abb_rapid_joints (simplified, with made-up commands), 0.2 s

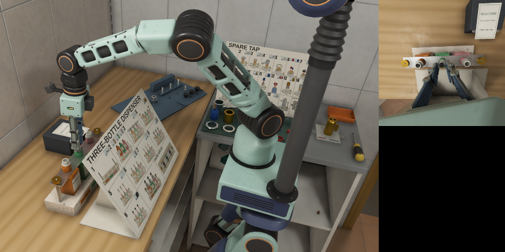R joints -46 38 -42 88 29 60 160, 564 175 1033, 8 3 -100, 30 -95 0, 22. Torso joints 391. Base. Camera -11 902 1722, 23 -79 -57, -95 -32 7
MoveAbsJ [-46.4,37.7,-41.7,88.0,28.6,60.0,160.5], v10, fine, tool0;
g_MoveTo 22.2;
Set_torso [390.9];
Set_base [0.0,0.0,0.0];

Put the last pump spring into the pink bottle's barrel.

MoveAbsJ [-45.9,37.0,-42.1,87.9,28.3,60.8,160.2], v60, fine, tool0;
